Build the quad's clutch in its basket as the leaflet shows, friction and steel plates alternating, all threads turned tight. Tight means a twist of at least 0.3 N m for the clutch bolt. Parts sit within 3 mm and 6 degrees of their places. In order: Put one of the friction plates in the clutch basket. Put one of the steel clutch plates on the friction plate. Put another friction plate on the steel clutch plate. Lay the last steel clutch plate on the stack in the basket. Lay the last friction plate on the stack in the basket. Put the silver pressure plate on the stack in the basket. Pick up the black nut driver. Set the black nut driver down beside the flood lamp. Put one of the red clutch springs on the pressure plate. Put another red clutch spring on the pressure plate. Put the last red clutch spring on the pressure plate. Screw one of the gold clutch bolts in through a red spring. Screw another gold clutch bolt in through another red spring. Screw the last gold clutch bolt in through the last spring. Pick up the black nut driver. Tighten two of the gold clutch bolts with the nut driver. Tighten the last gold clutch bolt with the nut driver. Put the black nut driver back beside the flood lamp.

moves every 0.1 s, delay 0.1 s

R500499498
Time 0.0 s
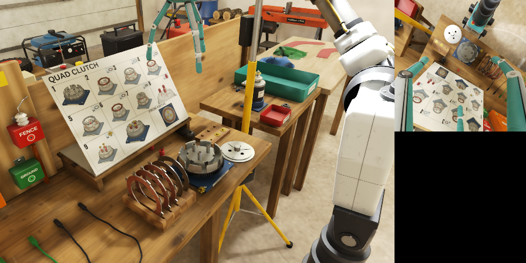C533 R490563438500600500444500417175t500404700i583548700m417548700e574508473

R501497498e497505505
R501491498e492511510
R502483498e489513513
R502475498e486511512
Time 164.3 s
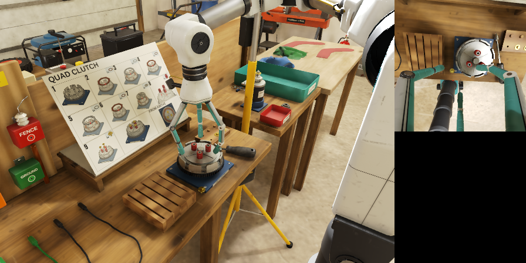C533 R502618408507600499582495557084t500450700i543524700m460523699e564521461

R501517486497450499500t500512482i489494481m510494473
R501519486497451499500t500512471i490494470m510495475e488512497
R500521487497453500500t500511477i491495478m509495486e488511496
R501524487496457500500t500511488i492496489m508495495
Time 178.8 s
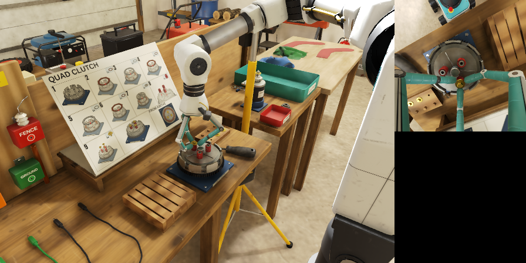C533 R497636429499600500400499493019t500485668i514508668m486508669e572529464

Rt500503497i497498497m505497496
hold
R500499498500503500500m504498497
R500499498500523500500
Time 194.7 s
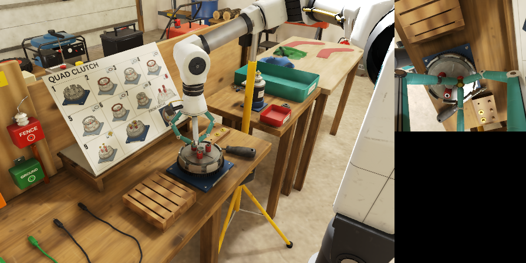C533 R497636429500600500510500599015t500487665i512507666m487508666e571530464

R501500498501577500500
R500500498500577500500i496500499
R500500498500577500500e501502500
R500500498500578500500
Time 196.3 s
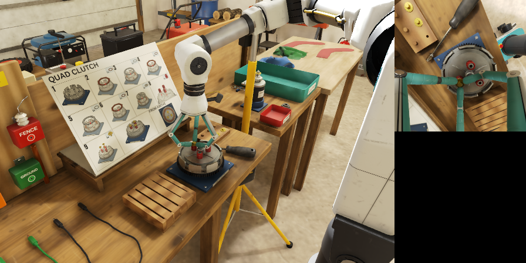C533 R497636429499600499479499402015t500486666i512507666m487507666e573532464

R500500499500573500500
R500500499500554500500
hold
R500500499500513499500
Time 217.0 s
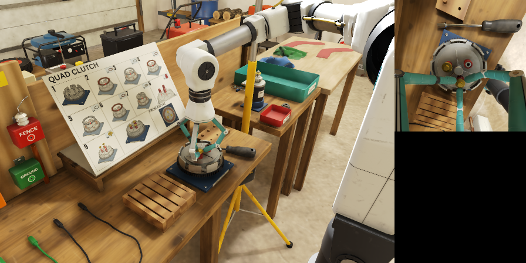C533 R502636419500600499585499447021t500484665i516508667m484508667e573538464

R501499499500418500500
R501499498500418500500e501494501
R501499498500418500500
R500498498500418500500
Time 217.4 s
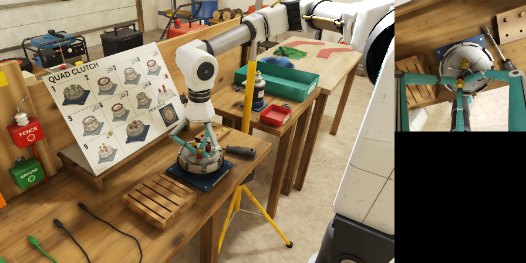C533 R502636419501600500594499533021t500484665i516508667m484508667e573536464

R500499498500418500500
R500499499499418500500e500495500
R500500499499418500500
R500499499500418500500
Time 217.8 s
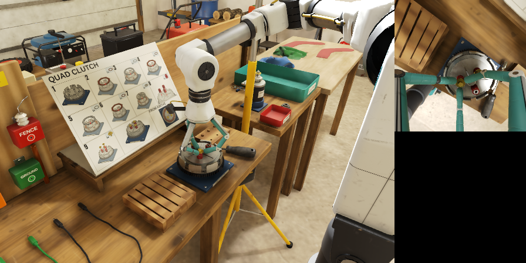C533 R502636419501600500534500594021t500485665i516508667m484508667e572535464

R501499499500418500500
R501499498500418500500e500494500
R500499499500418500500
R500500498500418500500
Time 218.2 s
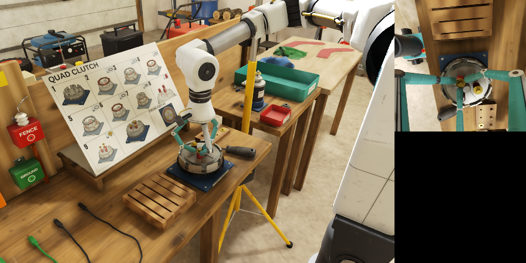C533 R502636419500600501448500585021t500485665i516508667m484508667e571533464

R500500499500418500500
R501500499500418500500
R500500499500422500500t500500502i497500500m503500500e503497501
R500499499500443500500t500498502i495499500m505499500
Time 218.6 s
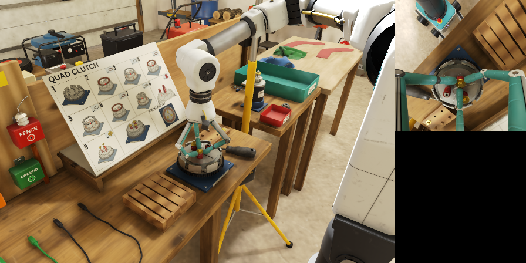C533 R502636419500600501403499524021t500485665i516508667m484507667e572533464

R499501498500467499500t500499501i499500500m501503501
Rt500502499i497498498m503500499
R501500498500499500500t500504497i496497497m505499497
R501499498500522500500t500505497i495497497m506498497
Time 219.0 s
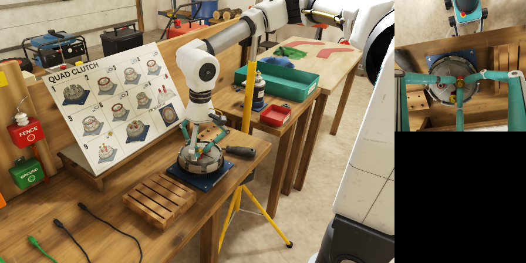C533 R501636419500600500403500475019t500484667i514508667m486507667e571532464

R501499498500546500500t500505498i494497498m507497497
R500499498500564500500t500504499e503502501
R500500499500573500500t500502500i495498499m504496498
R501501499500576500500t500500501i497499500m502497500
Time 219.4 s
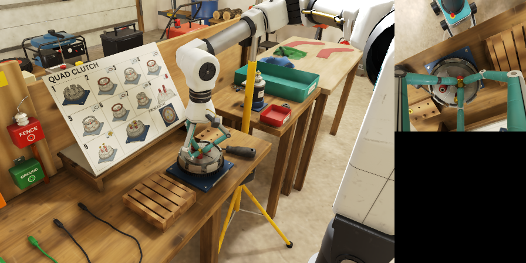C533 R501635419500600500401500511015t500487665i512507666m488508666e572533464

R501501499500577500500m502497499
R501502499500578500500
R501502499501578500500e501504500
R501502499501578500500
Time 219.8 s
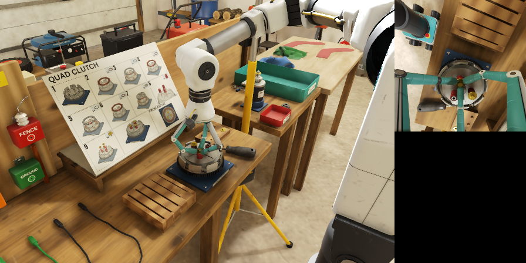C533 R501635419500600500449500586015t500487666i512507666m488508666e572534464

R501502499501577500500
R501502499500577500500i497500499m502496499
R501502499500577500500e505506501
R501502498500578500500
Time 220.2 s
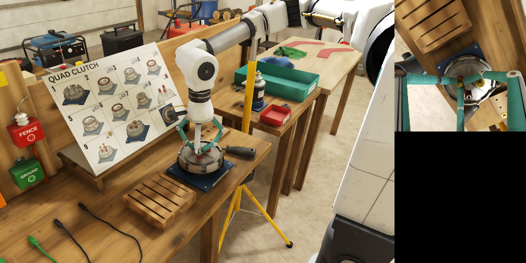C533 R501635419500600500530500596015t500487666i512507666m488507666e572536464

R501502498500578500500
R501502498501578500500e504504501
R501502499500577499500
R500502499500577499500
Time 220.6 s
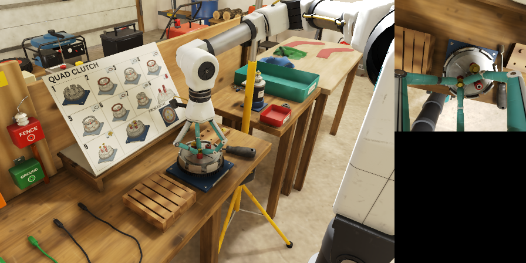C533 R502635419500600499586500551015t500486666i512507666m488507666e573537464

R500502499500577499500
R500501499501578500500i497501499e505506501
R500501499501578500500
R500501499501578500500
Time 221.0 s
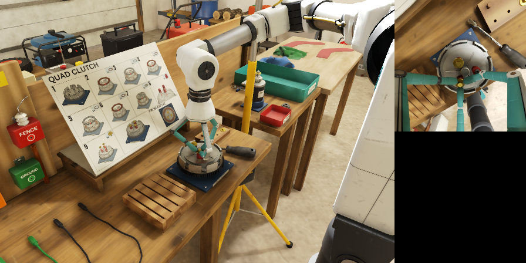C533 R502635419500600499592500461015t500486666i512507666m488507666e574538464

R500501499500578500500e503504500
R500501499500578500500
R500501499500577500500
R500501499500577500500
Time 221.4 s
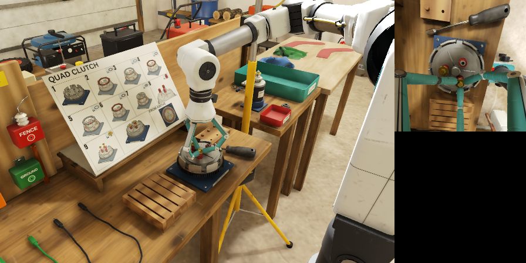C533 R502636419499600499532500405015t500486666i512508666m488507666e575540465

R501501499500577499500e503506500
R501501499500578499500
R500501499500574500500
R500501499500555500500m502495498
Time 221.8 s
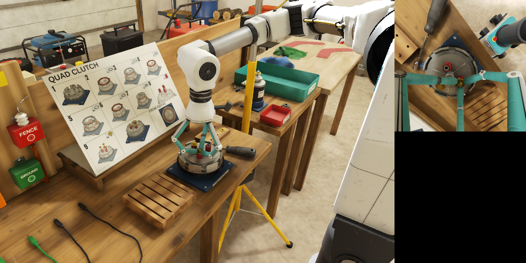C533 R502636419499600500461500408015t500487666i511508666m488507666e575541464

hold
hold
hold
hold
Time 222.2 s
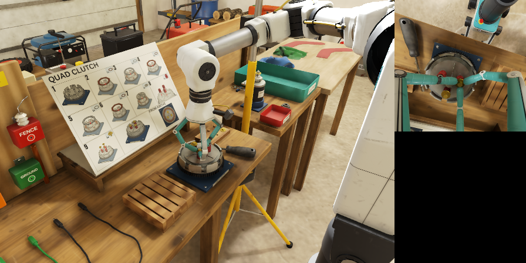C533 R501636419500600500423500436015t500486666i511508666m488507666e575542464

hold
R500499499
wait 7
R501500499500496500500i499500499m502497498
R501501499500489500500i499500500m501499500
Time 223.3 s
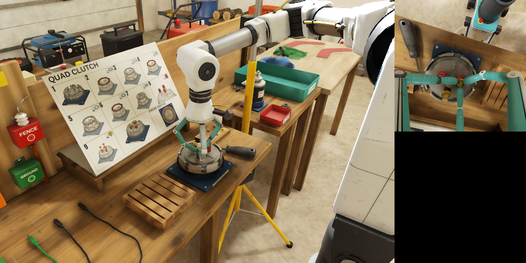C533 R501636419500600500423500436015t500486666i511508666m488507666e575542464

R501501499500469500500t500499500i501500500m499500500
R501500499500447500500t500498500i502500500m499501500
R501500499500430500500t500497500i503501500m498502500e502495501
R500499499500422500500
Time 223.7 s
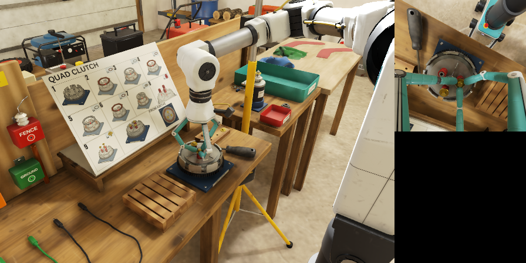C533 R502636419499600500442500419017t500485666i512509666m486506666e575542464

R500499499500419500500
R500498498500418500500
R500498498500418500500e500492501
R500498498500418500500
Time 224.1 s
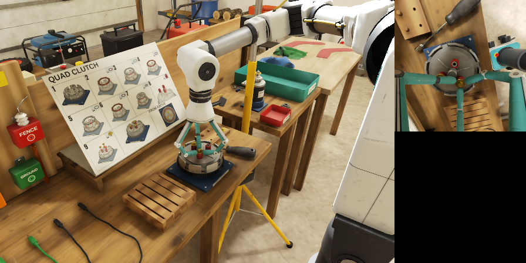C533 R502636419500600500534500406021t500483666i514510666m485508666e575540464

R500499499500418500500t500500501
R500499499500418500500t500499501i501499501m499501501
R501499499500419500500
R500499499500419500500t500499501i501500501e499495500
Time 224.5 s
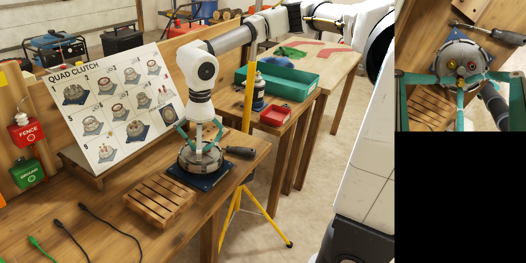C533 R502636419500600499595500468022t500483667i515509667m485509667e574539464

R500499498500418500500
R500499498500418500500i501500500
R500499498500418500500e501494501
R500498499500418500500
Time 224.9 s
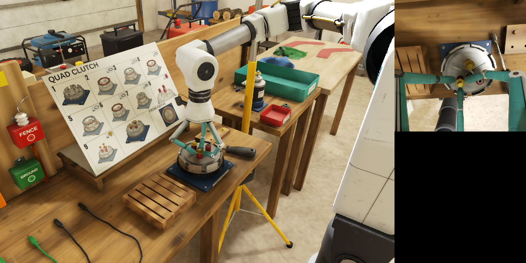C533 R502636419501600500585499553023t500482668i516509667m484509667e573537464

R500498499500418500500
R500500498500418500500
R500500498500418499500e499496500
R501499498500418500500
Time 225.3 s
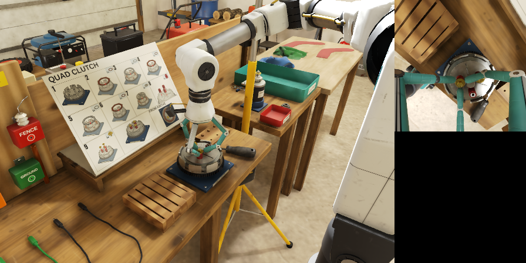C533 R502636419500600501523499597024t500482668i516509667m484509667e572536464

R501498498500418500500
R501499499500418500500e503495501
R500500499500419500500
R500501499500419499500
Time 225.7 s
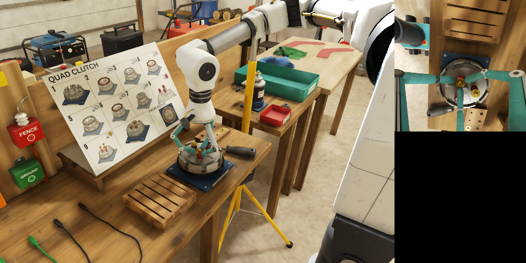C533 R502636419500600501431499572024t500482668i516509667m484509667e572534464

R500500498500418499500e500497500
R500500499500422500500t500503500i498499501m502499501
R500499499500442500500t500505500i496498501m505500501
Ri496498500m504501502
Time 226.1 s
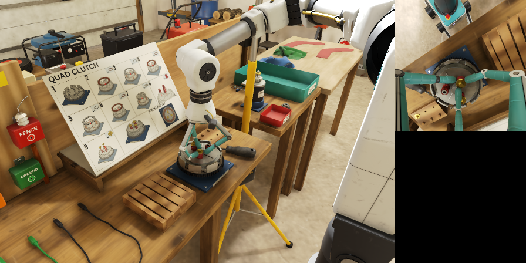C533 R502636419499600501400499504022t500483668i516509667m484505666e572533464

Rt500501499i498499499m502500499
Rt500503497i496497497m505498497
R500500498500499500500t500505496i495496496m506497496
R500500498500504500500
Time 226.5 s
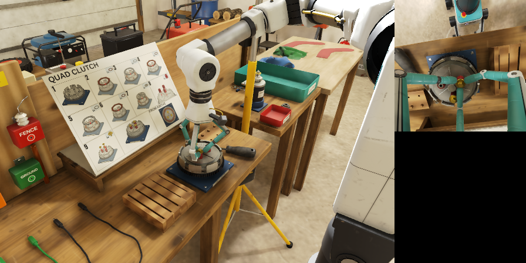C533 R502636419500600500403500475018t500485667i513508667m486507667e572533464

R500500498500523500500t500501500i498498499m503499499
R501500499500546500500e503500501
R501501499500564500500t500500501i498499499
R501501498500573500500
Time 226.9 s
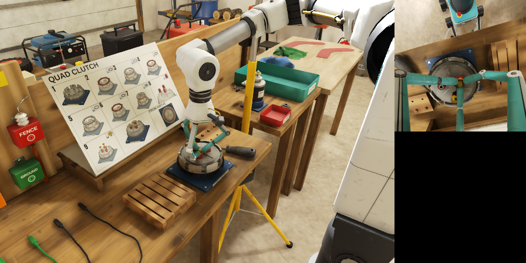C533 R502636419500600500400500501014t500488665i513507666m488507666e572533464

R501501498500577500500
R500501499500578500500
R500501499500578500500e502504500
R500501499500578500500
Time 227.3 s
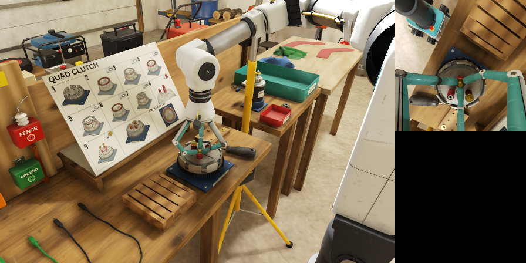C533 R502636419500600500425500566015t500488665i513506666m488508666e572534464

R500501499500578500500
R500501499501578500500
R500501499501578500500
R500501499501578500500e504505501
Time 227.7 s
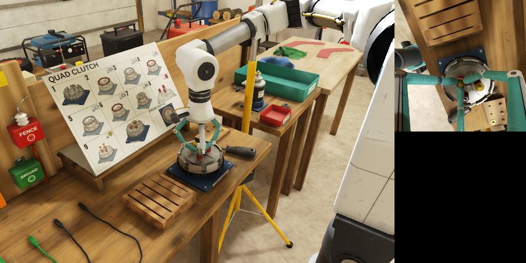C533 R502636419501600500509500600015t500488665i513506666m488508666e572536464

R501501499500578500500
R501501499500578500500
R501501499500579500500
R501501499500579499500e505506501
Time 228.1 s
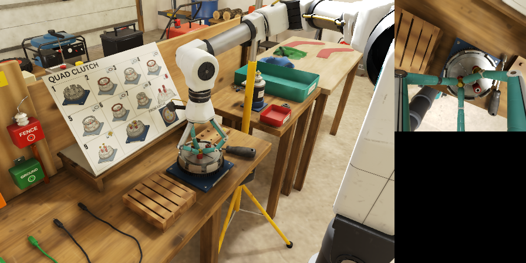C533 R501636419500600500580500560015t500488665i513505666m488509666e573537464

R501501499500579500500m502497499
R501501499500578499500
R501501499500578500500e504505500
R501501499500578500500
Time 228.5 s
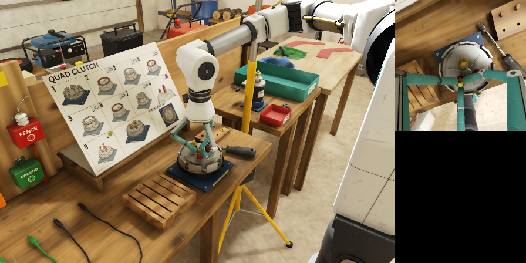C533 R501636419500600499598500480015t500488665i513505666m488509666e574539464

R501501499501578500500
R501501499500578499500e503504500
R501501499500578499500
R501501499500578499500
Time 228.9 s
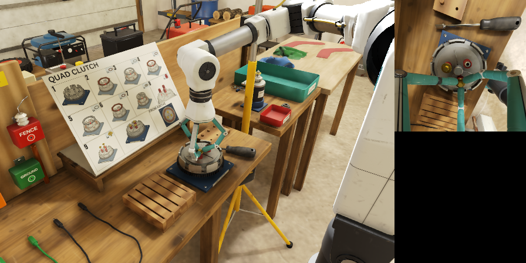C533 R501636419499600499551500414015t500488665i513506666m488509666e575540464

R501501498500578500500
R501501498500578500500
R501501498500578500500e504506500
R501501499500575500500
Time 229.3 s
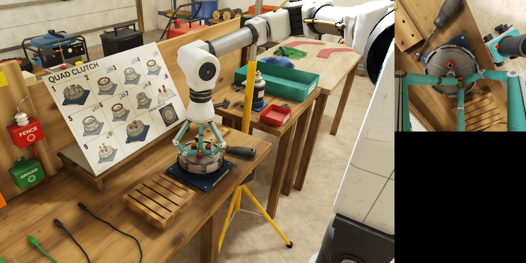C533 R501636419499600500471499404015t500488665i513505666m488509666e575542464

R501501499500555499500
R501501499500532500500
R500501499500514500500
hold
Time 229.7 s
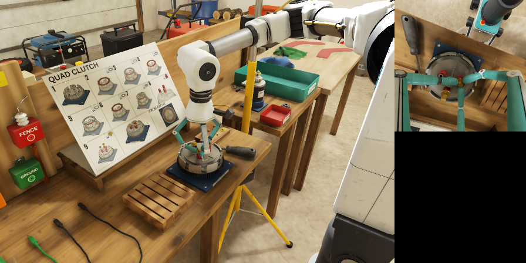C533 R502636419499600500424500435015t500488665i513506666m488509666e575543464

hold
hold
hold
R500499499500500500500
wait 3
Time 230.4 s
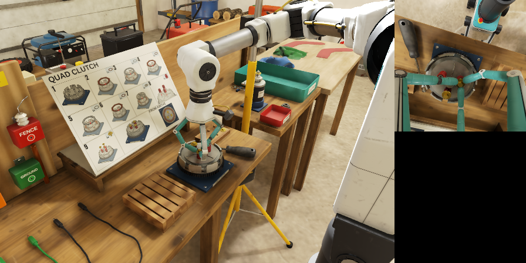C533 R502636419499600500423500437015t500488665i513506666m488509666e575543464

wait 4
R500500499500496500500
R500501499500489500500t500498501i499501499m500498499
R501500499500469500500t500496502i501503500m498500500
R501500499500447500500t500494503i503503501m496501501
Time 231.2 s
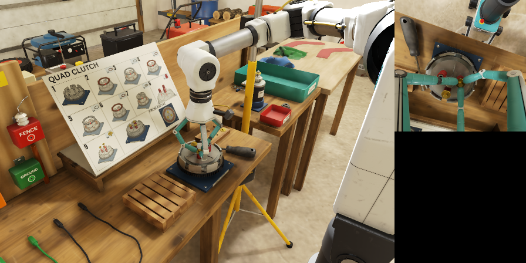C533 R501636419499600500430500429016t500486666i513507666m488508666e575543464

R501499499500430500500t500495502e500494500
R500498498500422500500i502501502m497501502
R500497498500419500500i501501501m499500501
R500498498500418499500
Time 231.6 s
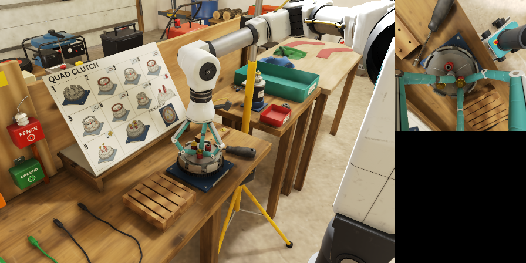C533 R502636419499600500501500400025t500481668i516509668m484509668e575541464

R500499499500418500500t500501500e499494500
R500499499500418500500
R500499499500418500500
R500499498500418500500
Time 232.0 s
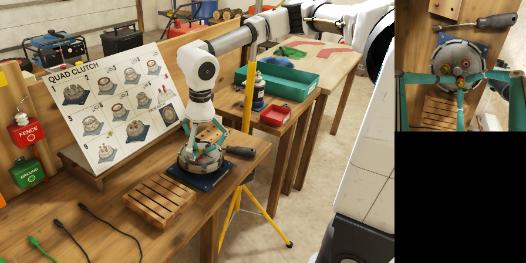C533 R502636419500600499578500438024t500482668i516510668m484509668e574539464

R500499498500418500500e498495500
R500499499500419500500
R500499499500419500500
R501498499500418500500
